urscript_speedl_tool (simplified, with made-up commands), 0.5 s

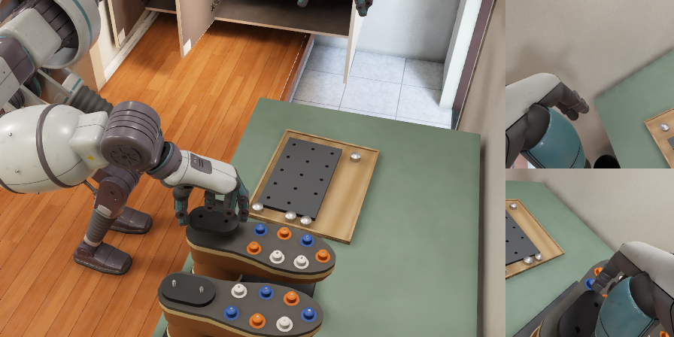R -73 839 760, 2 100 1, 100 -2 6, 59, tips 22 3 154, 22 111 155, 9 56 78. L 187 706 1304, 0 100 0, -97 0 26, 119, tips 22 14 152, 30 -130 154, 6 -130 154. Base. Camera 1052, 0 69 73, 100 0 0

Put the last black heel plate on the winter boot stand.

right: speedl(in_tool([0.006, 0.001, 0.027, 0.00, 0.00, 0.00]), a=5)
right: rq_move(160)
right: set_thumb([0.000, 0.000, 0.000])
right: set_index([0.000, 0.000, 0.000])
right: set_middle([0.000, 0.000, 0.000])
left: speedl(in_tool([0.000, 0.000, 0.000, 0.00, 0.00, 0.00]), a=5)
left: rq_move(0)
left: set_thumb([0.000, 0.000, 0.000])
left: set_index([0.000, 0.000, 0.000])
left: set_middle([0.000, 0.000, 0.000])
set_base([0.000, 0.000, 0.000])
